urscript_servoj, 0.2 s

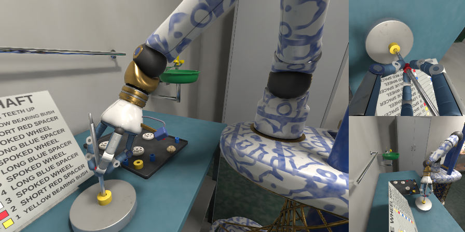R joints -86 40 -54 114 88 42 -95, 409 412 118, 18 50 -85, 28 80 53, 14, tips 0 -13 146, 12 8 146, -16 9 147. Torso joints 536. Base. Camera 147 603 338, 41 -85 -34, -90 -44 1
servoj([-1.4973, 0.6899, -0.9459, 1.9891, 1.5278, 0.7368, -1.6533])
rq_move(230)
set_thumb([0.000, -0.013, 0.146])
set_index([0.012, 0.008, 0.146])
set_middle([-0.016, 0.009, 0.147])
set_torso([0.536])
set_base([0.000, 0.000, 0.0000])

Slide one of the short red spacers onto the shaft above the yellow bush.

servoj([-1.4526, 0.7590, -0.8789, 2.0030, 1.6767, 0.7246, -1.7827])
rq_move(255)
set_thumb([-0.001, -0.010, 0.145])
set_index([0.011, 0.008, 0.146])
set_middle([-0.009, 0.005, 0.144])
set_torso([0.535])
set_base([0.000, 0.000, 0.0001])
